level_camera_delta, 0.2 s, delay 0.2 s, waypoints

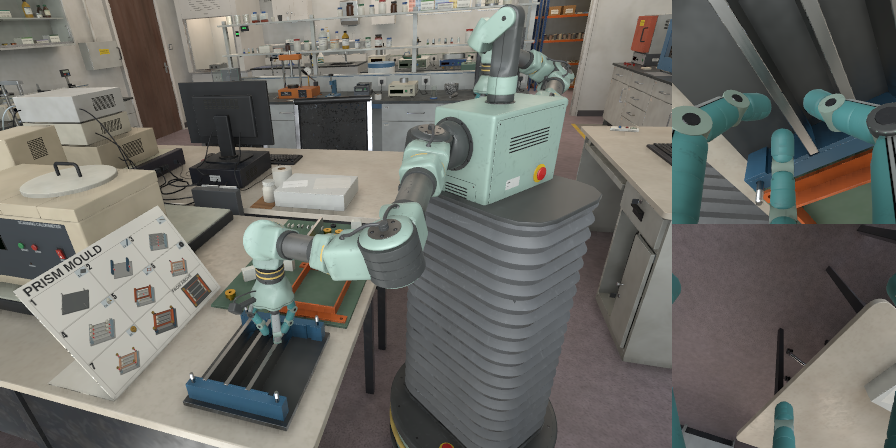R 491 319 1372, 0 100 0, -98 0 22, 142, tips 0 -82 147, 71 41 147, -71 41 147. L -172 611 700, -5 100 0, -96 -5 28, 26, tips 0 25 147, 16 -10 146, -17 -11 147. Base. Camera 692, -3 44 90, 100 6 0

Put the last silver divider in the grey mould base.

R499500500500500500500 L513495635499500500501t500498500i502499501m497500500 B500500500
